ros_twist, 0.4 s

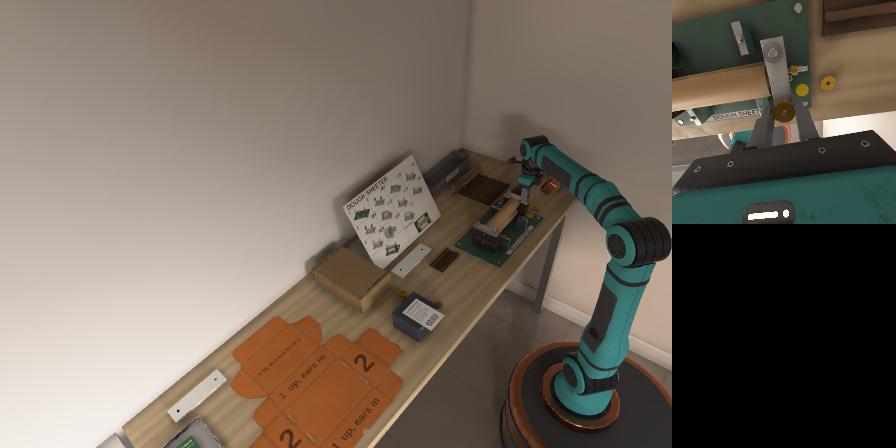R 376 -484 124, 0 0 -100, -27 -96 0, 29. Base. Camera 349 1047 1269, 39 -66 -64, -90 -41 -13

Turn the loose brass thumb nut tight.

twist: {linear: {x: 0.001, y: -0.001, z: 0.001}, angular: {x: 0.00, y: 0.00, z: 0.98}}
gripper: {position: 0.044}
cmd_vel: {linear: {x: 0.000, y: 0.000}, angular: {z: 0.000}}
